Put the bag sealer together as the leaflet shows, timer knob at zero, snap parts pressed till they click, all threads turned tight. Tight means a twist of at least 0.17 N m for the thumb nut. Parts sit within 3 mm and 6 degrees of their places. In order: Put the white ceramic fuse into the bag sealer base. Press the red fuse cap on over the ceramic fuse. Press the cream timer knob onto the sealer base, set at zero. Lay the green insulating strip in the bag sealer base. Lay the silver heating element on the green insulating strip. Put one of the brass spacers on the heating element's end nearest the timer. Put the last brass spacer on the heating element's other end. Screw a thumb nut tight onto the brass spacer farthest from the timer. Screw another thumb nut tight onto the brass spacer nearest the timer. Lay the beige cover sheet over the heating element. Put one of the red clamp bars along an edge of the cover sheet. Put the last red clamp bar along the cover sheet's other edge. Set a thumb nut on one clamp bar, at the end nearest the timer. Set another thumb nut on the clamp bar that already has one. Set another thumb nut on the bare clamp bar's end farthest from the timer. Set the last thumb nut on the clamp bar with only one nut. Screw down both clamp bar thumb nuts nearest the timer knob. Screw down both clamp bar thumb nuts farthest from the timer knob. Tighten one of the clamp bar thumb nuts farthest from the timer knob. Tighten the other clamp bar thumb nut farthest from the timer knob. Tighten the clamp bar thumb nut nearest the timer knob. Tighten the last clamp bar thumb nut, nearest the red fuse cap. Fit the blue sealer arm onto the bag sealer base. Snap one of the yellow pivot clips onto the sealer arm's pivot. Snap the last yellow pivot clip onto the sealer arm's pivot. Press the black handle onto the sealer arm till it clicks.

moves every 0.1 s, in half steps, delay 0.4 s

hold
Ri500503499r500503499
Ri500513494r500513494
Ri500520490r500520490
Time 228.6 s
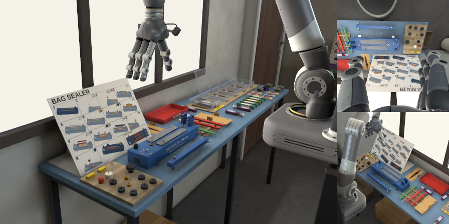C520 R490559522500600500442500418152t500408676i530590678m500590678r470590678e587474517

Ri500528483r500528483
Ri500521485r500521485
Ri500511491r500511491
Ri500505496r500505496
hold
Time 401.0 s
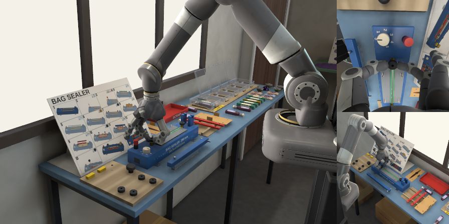C520 R488633533500600500418500558020t500477658i530603673m500520660r470603672e548490506

R502504499503500505500t500501500i500502499m500498500r500501499
R501506497505500508500t500499500i500504498m500501500r500503498
R495506489506500510500t500497500m500502500r500503498
R491508482505500508500m500502500
R498504482505500504500i500501500
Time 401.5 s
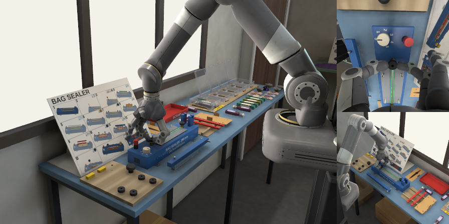C520 R488633533499600501418498558019t500477657i530599674m500520660r470599675e548490506

R512502490t500499500i500505498r500505498
R522500512501500502500t500501500i500509495m500501500r500510494
R528500532m500499499r500508495
R511500536m500496498
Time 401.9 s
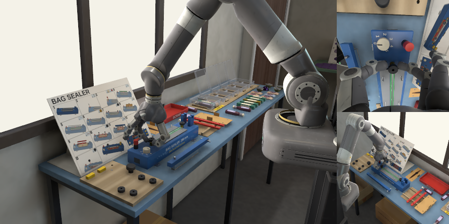C520 R487634531493600504419492558024t500475658i530602673m500522660r470602673e549489504

R484500524
R468500494i500504497r500504497
R474500469t500499500i500508494r500507495
R490498466t500501500
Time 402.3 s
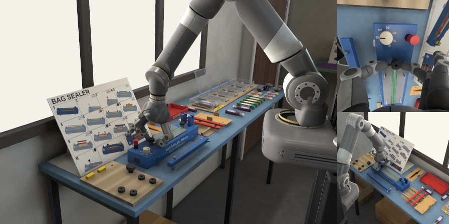C520 R491634535493600505419491558028t500475657i530610668m500526661r470610668e551487504

R514502477
R530500507i500504497r500504497
R529498531i500504496r500505496
R511500536i500503497m500497499
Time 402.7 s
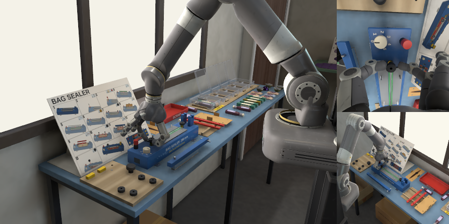C520 R486634532492600505419491557026t500473658i530616664m500523660r470616664e549489504

R486500523m500495498r500502498
R470500493i500502499r500501499
R472500470i500502499m500499500r500502499
R490498466
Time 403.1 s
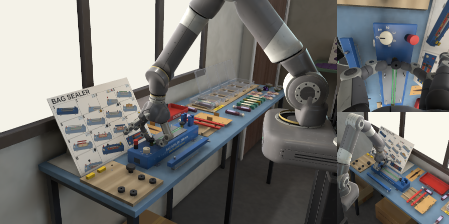C520 R491634535493600505419491557028t500474658i530620660m500526661r470621660e551487504

R514500477
R530500507
R529500531i500501499r500501499
R511502536
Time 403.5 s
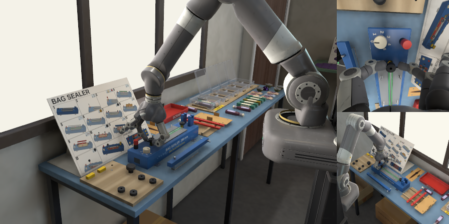C520 R486634532493600505419491557026t500473658i530624658m500523660r470624658e549489504

R486500523r500502498
R470500493
R472500470i500502498r500503497
R490498466
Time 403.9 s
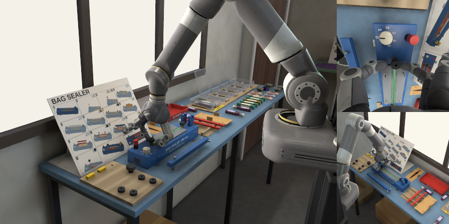C520 R491634535493600505419491558028t500474658i530624658m500526661r470623659e551487504

R516500476
R532500506
R529500531
R509502537
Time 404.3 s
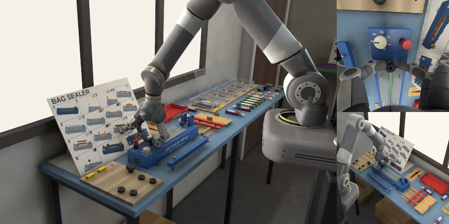C520 R486634532492600505419491557026t500473658i530623659m500523660r470622659e549489504

R484500524
R470500493i500503497
R474500469
R490498466
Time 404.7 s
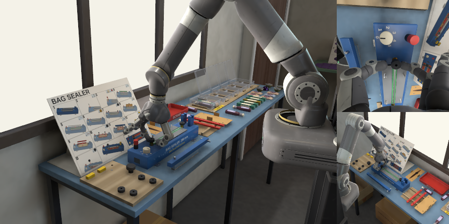C520 R491634535493600505419491557029t500474658i530623659m500526661r470622659e551487504

R514500477
R532500506
R529500531
R511502536
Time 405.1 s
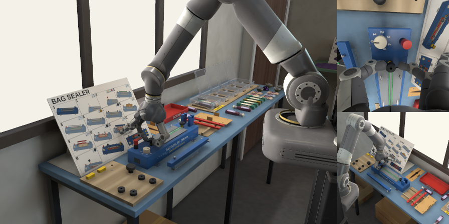C520 R486634532492600505419491557026t500473658i530622659m500523660r470622659e549489504

R486500523m500495498
R470500493
R472500470
R490498466m500501500
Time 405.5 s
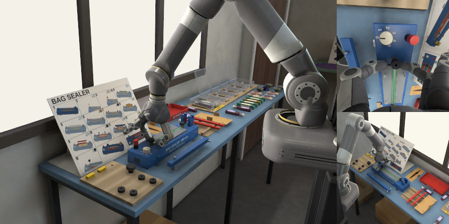C520 R491634535493600505419491558028t500474658i530622659m500526661r470622659e551487504

R514500477
R530500507
R529500531
R511502536m500496499
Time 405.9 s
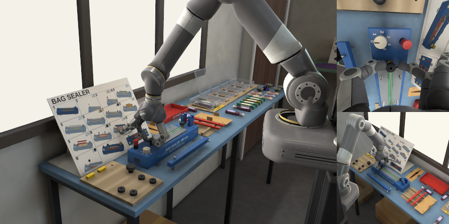C520 R486634531493600505419491558026t500474658i530622659m500523660r470622659e549489503

R484500524m500494498
R468500494m500497499
R474500469m500499500
R490498466
